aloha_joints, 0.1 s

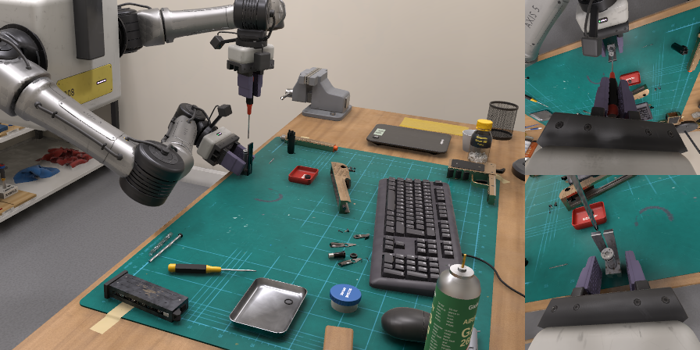R joints 62 -2 -97 107 -2 -114 98, 438 109 24, 90 -8 -43, -9 -100 0, 40. L joints 99 34 -85 114 101 -97 -128, 447 109 203, 0 1 -100, 48 88 1, 14. Torso joints 332. Base. Camera 919 -1139 554, -30 87 -38, 94 34 5
[1.732, 0.601, -1.478, 1.982, 1.766, -1.691, -2.239, 0.15, 1.077, -0.030, -1.696, 1.867, -0.042, -1.985, 1.718, 0.42, 0.332, 0.000, 0.000, 0.000]

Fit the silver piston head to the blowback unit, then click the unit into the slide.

[1.734, 0.602, -1.483, 1.982, 1.766, -1.687, -2.188, 0.00, 0.966, -0.022, -1.605, 1.872, -0.180, -1.975, 1.583, 0.42, 0.333, 0.000, 0.000, 0.000]
